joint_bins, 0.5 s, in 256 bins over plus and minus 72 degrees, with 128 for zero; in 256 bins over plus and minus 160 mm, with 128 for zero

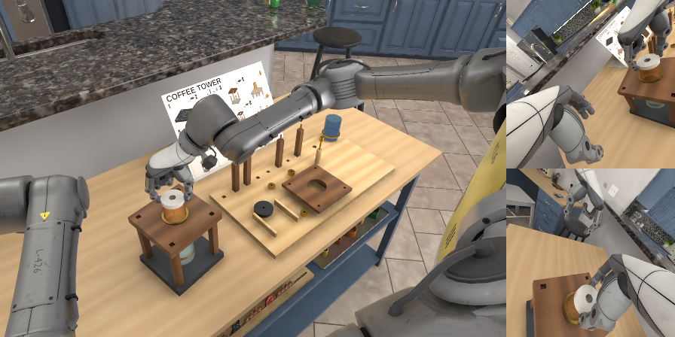R joints 64 26 -71 96 41 -62 50, 664 76 239, 0 0 -100, 80 60 -1, 33, tips 13 14 134, 17 78 135, 7 49 68, -11 46 60. L joints 47 55 -44 93 70 -58 0, 725 287 262, 0 0 -100, -77 64 0, 60, tips 12 -13 134, 26 -89 135, 7 -89 135, -11 -44 71. Torso joints 861. Base. Camera 186 463 836, 42 -64 -65, -83 -56 2

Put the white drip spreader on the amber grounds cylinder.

128 128 128 129 128 127 128 86 126 113 130 126 143 131 128 128 128 128 128 128 128 128 128 128 128 128 128 148 128 128 128 128 128 128 128 128 128 128 128 128 128 128 128 128
